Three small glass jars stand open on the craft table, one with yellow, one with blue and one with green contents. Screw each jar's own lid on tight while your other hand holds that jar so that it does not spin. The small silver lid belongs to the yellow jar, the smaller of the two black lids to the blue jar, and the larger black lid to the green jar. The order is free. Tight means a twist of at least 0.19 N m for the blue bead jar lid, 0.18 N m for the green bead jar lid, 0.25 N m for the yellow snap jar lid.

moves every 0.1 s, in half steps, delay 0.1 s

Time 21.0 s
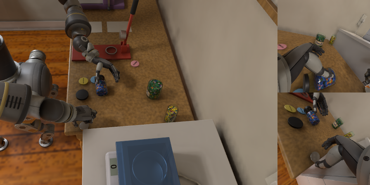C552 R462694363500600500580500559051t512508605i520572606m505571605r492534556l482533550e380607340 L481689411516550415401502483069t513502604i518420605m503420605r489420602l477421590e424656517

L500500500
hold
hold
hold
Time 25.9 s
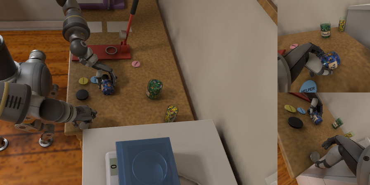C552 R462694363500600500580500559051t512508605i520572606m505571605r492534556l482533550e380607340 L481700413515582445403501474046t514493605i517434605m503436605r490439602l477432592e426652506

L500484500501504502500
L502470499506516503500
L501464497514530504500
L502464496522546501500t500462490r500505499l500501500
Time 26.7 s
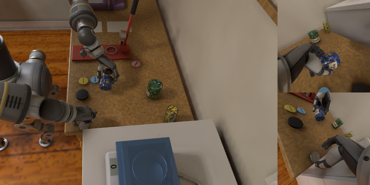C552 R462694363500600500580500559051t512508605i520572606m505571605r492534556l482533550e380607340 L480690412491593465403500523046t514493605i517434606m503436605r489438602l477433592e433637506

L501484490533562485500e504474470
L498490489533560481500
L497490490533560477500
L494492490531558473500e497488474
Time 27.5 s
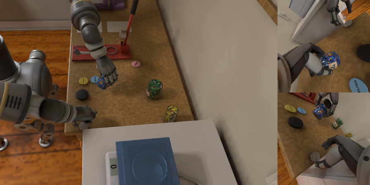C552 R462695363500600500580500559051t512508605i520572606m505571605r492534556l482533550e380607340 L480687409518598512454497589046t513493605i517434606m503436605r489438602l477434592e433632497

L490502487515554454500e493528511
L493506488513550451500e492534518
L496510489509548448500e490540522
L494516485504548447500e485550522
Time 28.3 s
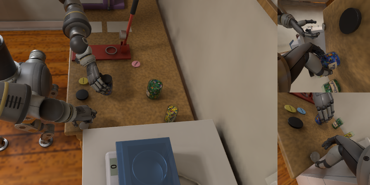C552 R462694363500600500580500559051t512508605i520572606m505571605r492534556l482533550e380607340 L480691401579561490517494598046t512493605i517434606m503436605r489438602l477434592e427647501

L499512487499504494500
L500504493
hold
hold
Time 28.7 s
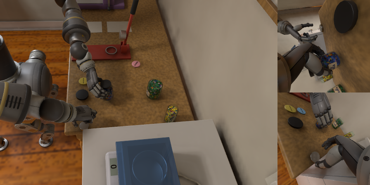C552 R462694363500600500580500559051t512508605i520572606m505571605r492534556l482533550e380607340 L481693398581557486521494598046t512493605i517434606m503436605r489438602l477434592e426648499

hold
L500502500499500503500
L500506500499500505500e496504498
L500510500500500507500e494510497
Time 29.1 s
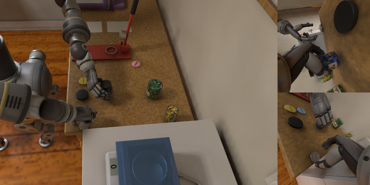C552 R462694363500600500580500559051t512508605i520572606m505571605r492534556l482533550e380607340 L481694398580558486521494598046t512493605i517434606m503436605r489438602l477434592e426648498

L498514501500500507500t502462490i500522494l500501500e494510497
L500512500e495508496
L500508500t501471495i500517497m500509498r501504499e496504498
Lt500490499i499506499m500503499r500501500
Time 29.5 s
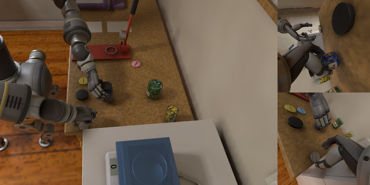C552 R462694363500600500580500559051t512508605i520572606m505571605r492534556l482533550e380607340 L481696398578561486521496598046t513493605i518434605m503436605r489438602l477434592e425650498

Lt499500500i499500500m500499500r499500500l500499500
L500502500t500501500i500499500r500499500l500498500
Li500499500m500499500r500499500
Lt500499500i500499500m500499500r500499500l500498500
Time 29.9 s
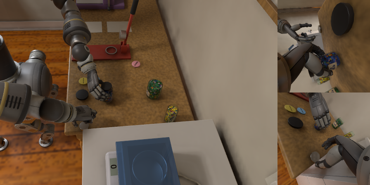C552 R462694363500600500580500559051t512508605i520572606m505571605r492534556l482533550e380607340 L480697398578561486521496598051t512497604i517433606m503434606r489437602l477433592e425650498

Lt500501500i500497500m500497500r500497500l500497500
Lt501503500i500494500m500493500r500491500l500493500
Lt501505500i500492500m500490500r500487500l500493499
Lt500506500i500490500m500489500r500486500l500493498
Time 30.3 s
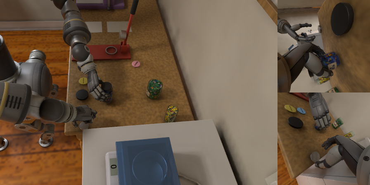C552 R462694363500600500580500559051t512508605i520572606m505571605r492534556l482533550e380607340 L480697398578561486521496598057t513498604i517428606m503429606r489431602l477427592e425650498

Lt500506500i500491500m500490500r500489500l500492497
Lt500503500l500494498
Ll499494497
hold
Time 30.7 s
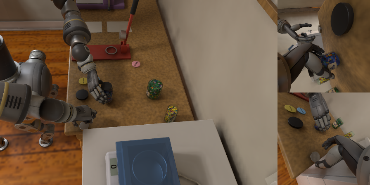C552 R462694363500600500580500559051t512508605i520572606m505571605r492534556l482533550e380607340 L480697398578561486521496598074t513504604i517417606m503417606r489417602l477420590e425650498

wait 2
R500512500500498500500t500503500i500498500m500497500 L494494501
R500524500t500505500i500499500m500498500 L483486503
R498536501t501516498i500493499m500492498r500500498l500500498 L469476506
R498540501500498500500t500502500i500498500m500498500r500500499l501500500 L457468509
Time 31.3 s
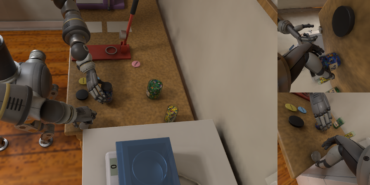C552 R462698363500600500580500560046t513511605i520570606m505569605r492534556l482533550e382609340 L478695399578561486521496598074t513504604i517417606m503417606r489417602l477420590e425651500

R498534501t500501500i500496500m500496500r500500501 L449460511499500503500
R500522500t500501501i500495500m500496501r500500501l500500501 L449456516501498506500
Rt500499500 L453454527502496515500
R500502500t500498500i500495500m500495500 L459454537503494526500
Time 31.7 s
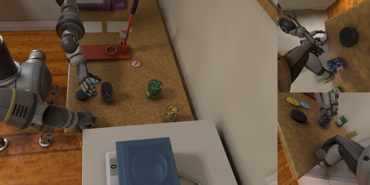C552 R462704363500600500579500561035t513516605i520564605m505563605r492534556l482533550e385611341 L467686402576564487520496598074t513504604i517417606m503417606r489417602l477420590e426651508

Rt500504500i500499500m500498500 L470458547505490532500
Rt502520496i499493499m500494498r500500498l500500498 L476464551506488534500e525464539
Rt503533489i499487496m500488495l501500498 L483474542504490528500e526458533
Rt504536485i498482495m500484493r500500497 L489484529502494520500e517468525
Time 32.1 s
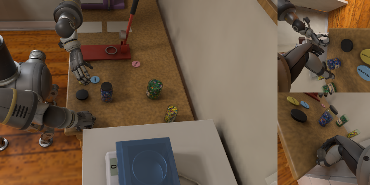C552 R462704363500600500579500561032t513517604i520562605m505561605r492534555l482533549e384611341 L460678412561579494514497599074t513504604i517417606m503417606r489417602l477420590e431645515

Rt503534486l501501498 L495494515
Rt503534486i498480494m499482493r500500498l501500498 L498496504499498503500
Rr500500498l500500498 L500500500
Rr500500498l500500498
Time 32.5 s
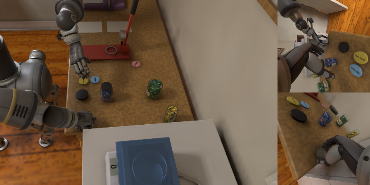C552 R462704363500600500579500561030t513519604i520562605m505561605r492534552l483533547e385611341 L459677415556583495512498599074t513504604i517417606m503417606r489417602l477420590e432643517

R500498500 L499500503501500502500
R500492504t504535485r500500498l500500498 L496492521503494512500
R500480512 L489482545502484524500
R497462532 L483472579500472537500
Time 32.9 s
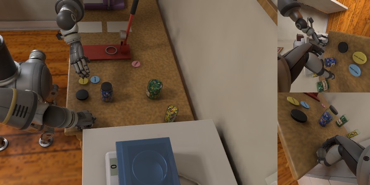C552 R462703364500600500579500561030t513519604i521562605m505561605r492534550l482533545e384611341 L458676418551586498509497600074t513504604i517417606m503417606r489417602l477420590e432642520

R493450555501498502500r500501498l500501499 L477464604496460546500
R489448585501492502500 L478464619492448546500
R487454606500484500500 L481470624491440540500e475510600
R487464618500472500500 L487476625488434532500e467510602
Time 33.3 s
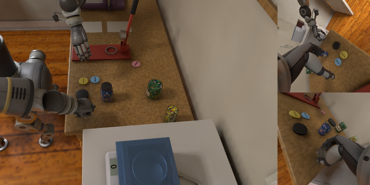C552 R460693378500600500577500564030t513519604i521562605m505561605r492534548l482534544e381608340 L453669440521598505477500597074t513504604i517417606m503417606r489417602l477420590e429644539

R489476622500462500500 L490482623487430526500
R489488624500454500500 L498490617488430519500
R489496624500448500500r500501499l500501499 L504498604491436512500
R490506623501446502500e575546526 L507502577495454507500
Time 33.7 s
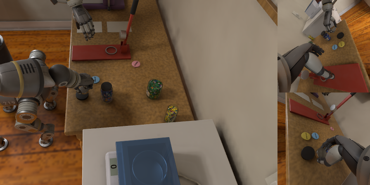C552 R457688404500600500555500584030t513519604i521562605m505561605r492534548l482534543e390614342 L451666466502600501433500574074t513504604i517417606m503417606r489417602l477420590e418648558

R492518622501446502500e585548536 L509506548499474503500
R494530619500446500500 L508504521500490500500
R495542607500452500500 L503502505
R498546584502466499500
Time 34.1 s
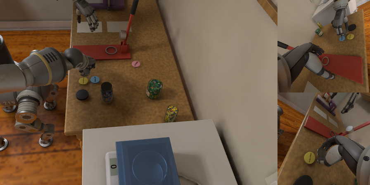C552 R456693430500600499518501598030t513519604i521562605m505561605r492535547l482535542e409626352 L452666475500600500421500561074t513504604i517417606m503417606r489417602l477420590e415648562

R500546560502480499500
R502538536500490500500
R502528520
R502518508 L500500500
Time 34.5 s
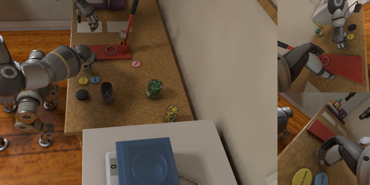C552 R456702441500600500504500600030t513519604i521562605m505561605r492535547l482535542e415633358 L452666475500600500421500561074t513504604i517417606m503417606r489417602l477420590e415648562

R502510503t503527490i498485496m500486495r500501500
R501504502t501510498i499495499m500495499
Rt500499500i500501500m500501500r500499500
Rr500499500
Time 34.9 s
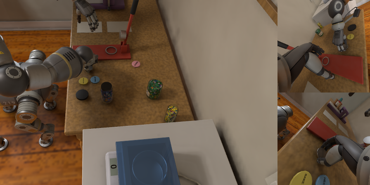C552 R456704442500600500504500600032t513518604i520562605m505562605r492536547l482535542e416633359 L452666475500600500421500562074t513504604i517417606m503417606r489417602l477420590e415648562

Ri500501500m500501500
Rt500500499i500501500
Rt500498500i500503500m500503500
Rt500493500i500506500m500507500r500500501l500499502
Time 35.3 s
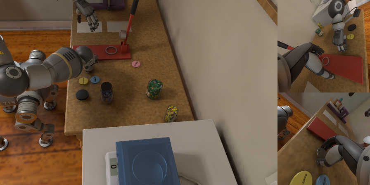C552 R456704442500600500504500600035t513516604i521564605m505564605r492535547l482535542e416633359 L452666475500600500421500562074t513504604i517417606m503417606r489417602l477420590e415648562

Rt500490500i500508500m500509500r500499505
Rt500494500m500505500r500499504l501498505
Ri499502500m500501500l500500503
Ri499499500r499501503l500500502
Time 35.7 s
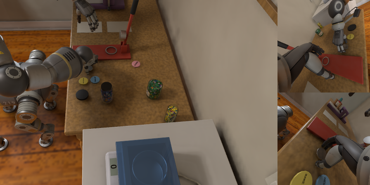C552 R456704442500600500504500600051t512508604i521572605m505572605r492534551l482533546e416633359 L452667475500600500421500562074t513504604i517417606m503417606r489417602l477420590e415648562

Rm500499500r499500503l500500501
Rr500500503l500500501
Ri500499500l500500501
Rr500500502l500500501
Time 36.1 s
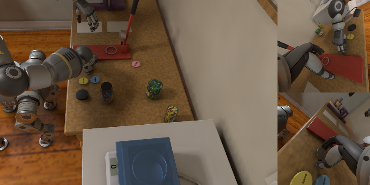C552 R456704442500600500504500600050t512508604i520570605m505571605r492534555l482533548e416633359 L452666475500600500421500562074t513504604i517417606m503417606r489417602l477420590e415648562

Rt500501500l501499502
R500498500t500500501
R502488499t500500501
R509476499t500498500i500502500m500501500
R535460501500502500500t500497499i500504500m500503500
R565450504500504500500e530484515
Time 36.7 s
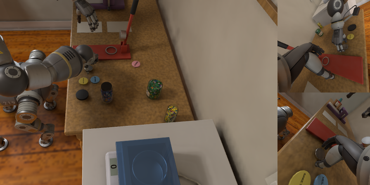C552 R458700442500600500505500600051t512507605i520571605m505571605r492534556l482533550e417632359 L452666475500600500421500562074t513504604i517417606m503417606r489417602l477420590e415648562

R594456511500508500500t500498500e546490531
R611470517500512500500e553500548
R621482522500516500500e558506561
R623490526500518500500
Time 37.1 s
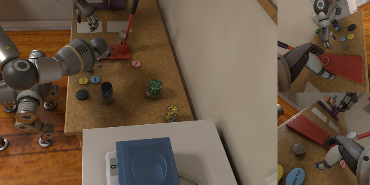C552 R478692444500600500511500599057t512505605i520574605m505574605r492534556l482533550e427631368 L452666475500600500421500561074t513504604i517417606m503417606r489417602l477420590e415648562

R623502529500518500500
R619510531499518498500
R604518532499516498500
R582524531499512498500
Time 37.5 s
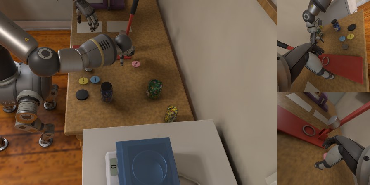C552 R504693451499600500524500597057t512505605i520574605m505574605r492534556l482533550e439634387 L452667475500600500421500561074t513504604i517417606m503417606r489417602l477420590e415648562

R552522523
R528514512501504497500
R509506504
R501504502500500500500
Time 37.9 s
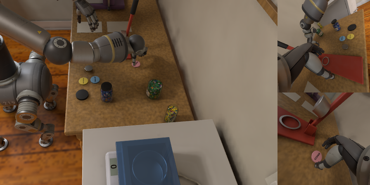C552 R514696455500600500529500596057t512505605i520574605m505574605r492534556l482533550e443636396 L452666475500600500421500562074t513504604i517417606m503417606r489417602l477420590e415648562

hold
hold
hold
hold
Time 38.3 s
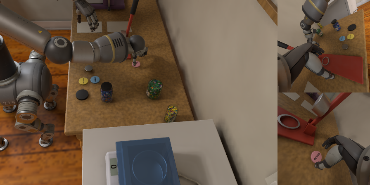C552 R514697455500600500528500596057t512505605i520574605m505574605r492534556l482533550e443636397 L452666475500600500421500561074t513504604i517417606m503417606r489417602l477420590e415648562

R502500499
hold
R502498499
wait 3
R500512500
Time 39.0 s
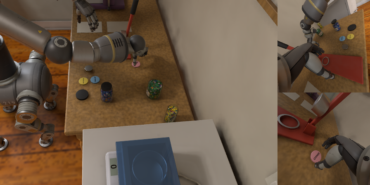C552 R514697455500600500528500596057t512505605i520574605m505574605r492534556l482533550e443636397 L452667475500600500421500562074t513504604i517417606m503417606r489417602l477420590e415648562

R500522500t500501500i500498500m500498500
R498530501t500502500m500499500
R500532500t501507500i500496500m500496500r500500499l500500499
R501526502t500502500i500498500m500499500l500500501
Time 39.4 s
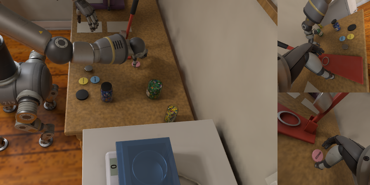C552 R514701455500600500528500596054t512506605i520572605m505572605r492534556l482533550e443639399 L452667475500600500421500562074t513504604i517417606m503417606r489417602l477420590e415648562

R501514502t500504500i500497500m500497500l500501500
Rt500499500i500501500m500501500l500500501
Ri500501500
R500502500t500501500i500498500m500498500
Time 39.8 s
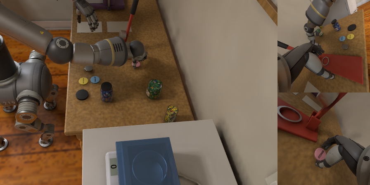C552 R514704455500600500528500596049t513509605i520571605m505571605r492534555l482533550e443639400 L452666475500600500421500562074t513504604i517417606m503417606r489417602l477420590e415648562

R500502500t500504500i500495500m500495500
Ri500495500
Rt500504500i500495500m500495500
Rt500504500i500495500m500495500
Rt500504500i500495500m500495500
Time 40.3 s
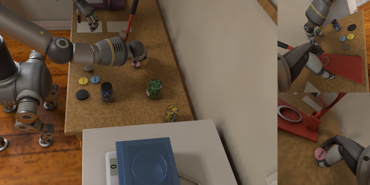C552 R514704455500600500528500596040t513512605i520565605m505565605r492534555l482533550e443639400 L452666475500600500421500562074t513504604i517417606m503417606r489417602l477420590e415648562

Rt500499500i500501500m500495500
Rt500502500i500499500m500499500
Rt500508499i500496499m500498499l500500499
Rt501515498i499493499m500495499r500500497l501500498
Rt501517497i499493499m500493498
Ri499493499l501500498
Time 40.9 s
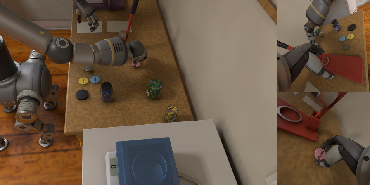C552 R514704455500600500528500596037t513513605i520563605m505563605r492534553l482533549e443639400 L452666475500600500421500562074t513504604i517417606m503417606r489417602l477420590e415648562

Rt501516497i499491499m500492498r500500498l501500498
Rt501514498i499492499m500493499r500500498
Rt501507499i500495499m500496499r500500498l500500498
hold
R497500495
R493496488t500509499r500501500l500501500
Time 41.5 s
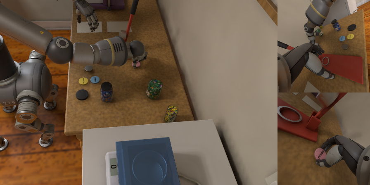C552 R514704455500600500528500596037t513513604i520563605m505562605r492534550l482533546e442639400 L452667475500600500421500562074t513504604i517417606m503417606r489417602l477420590e415648562

R482492476500492500500
R469490462500484500500m500496499
R456490452500476500500m500497500
R447490448500470500500t500504500i500497500m500497500
